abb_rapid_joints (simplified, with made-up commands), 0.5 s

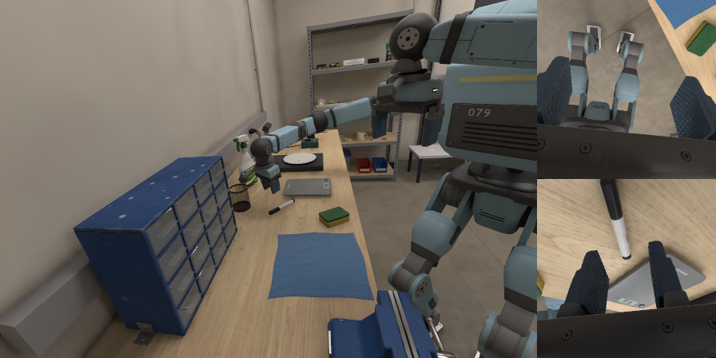R joints 64 56 -65 78 75 -102 13, 631 -523 114, -18 -7 -98, 10 -99 5, 40. L joints 102 7 -83 80 -80 100 -106, 588 -52 381, 0 0 -100, 0 -100 0, 94. Torso joints 372. Camera 1078 213 533, -47 -79 -41, -83 55 -12
T_ROB_R: MoveAbsJ [64.1,56.0,-64.8,78.2,75.1,-101.6,13.4], v10, fine, tool0;
T_ROB_R: g_MoveTo 40.2;
T_ROB_L: MoveAbsJ [102.0,7.5,-83.0,79.6,-79.6,100.4,-106.2], v10, fine, tool0;
T_ROB_L: g_MoveTo 94.0;
Set_torso [372.1];

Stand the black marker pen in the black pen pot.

T_ROB_R: MoveAbsJ [63.2,48.6,-66.7,64.8,78.3,-108.9,12.1], v150, fine, tool0;
T_ROB_R: g_MoveTo 62.2;
T_ROB_L: MoveAbsJ [102.1,7.5,-83.0,79.7,-79.6,100.4,-106.1], v10, fine, tool0;
